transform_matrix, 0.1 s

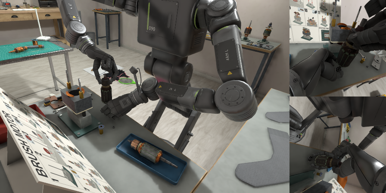R 326 -48 979, 36 54 -76, -83 55 0, 24, tips 16 26 124, 24 66 124, 7 66 124, -10 43 56, -22 42 51. L 333 -34 851, 3 -72 -69, -100 -3 -2, 18, tips 15 -24 125, 15 -70 125, 7 -44 75, -10 -40 66, -21 -39 60. Base. Camera 694 490 1303, -64 -56 -52, -69 72 6
right matrix: -0.421 -0.834 0.357 0.326 -0.636 0.552 0.539 -0.048 -0.646 -0.001 -0.763 0.979; gripper: 0.024; thumb: 0.016 0.026 0.124; index: 0.024 0.066 0.124; middle: 0.007 0.066 0.124; ring: -0.010 0.043 0.056; little: -0.022 0.042 0.051
left matrix: 0.007 -1.000 0.031 0.333 -0.692 -0.027 -0.721 -0.034 0.722 -0.017 -0.692 0.851; gripper: 0.018; thumb: 0.015 -0.024 0.125; index: 0.015 -0.070 0.125; middle: 0.007 -0.044 0.075; ring: -0.010 -0.040 0.066; little: -0.021 -0.039 0.060
base: 0.000 0.000 0.000

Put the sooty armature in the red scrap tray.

right matrix: -0.423 -0.833 0.356 0.326 -0.638 0.553 0.537 -0.048 -0.644 0.000 -0.765 0.977; gripper: 0.009; thumb: 0.019 0.053 0.115; index: 0.022 0.052 0.120; middle: 0.006 0.055 0.120; ring: -0.011 0.043 0.055; little: -0.021 0.042 0.051
left matrix: 0.021 -1.000 0.017 0.335 -0.691 -0.027 -0.723 -0.013 0.723 0.004 -0.691 0.866; thumb: 0.015 -0.023 0.125; index: 0.015 -0.069 0.125; middle: 0.007 -0.043 0.074; little: -0.020 -0.039 0.059
